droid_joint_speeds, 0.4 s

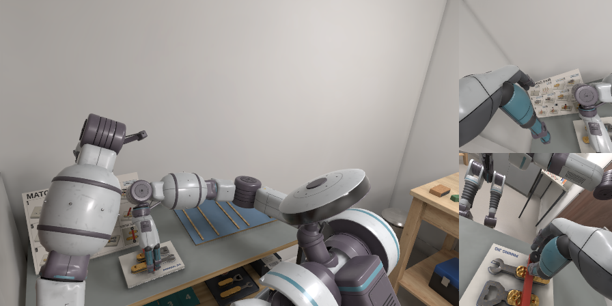R joints 125 -1 -78 73 121 -94 -77, 626 266 76, 0 0 -100, -90 43 0, 35, tips 21 30 153, 33 85 154, 9 86 155. L joints 144 68 -54 106 82 -96 38, 659 397 449, 24 -8 -97, -97 -4 -24, 119, tips 22 14 152, 30 -130 154, 6 -130 154. Torso joints 271. Base. Camera -164 690 884, 64 -65 -40, -70 -71 3

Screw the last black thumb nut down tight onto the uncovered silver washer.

[0.00, 0.01, 0.00, 0.02, -0.01, 0.04, 0.05, 0.80, 0.000, 0.015, 0.000, 0.000, -0.012, 0.000, 0.000, -0.018, 0.000, 0.00, 0.00, 0.00, 0.00, 0.00, 0.00, 0.00, 0.00, 0.000, 0.000, 0.000, 0.000, 0.000, 0.000, 0.000, 0.000, 0.000, 0.000, 0.000, 0.000, 0.000]
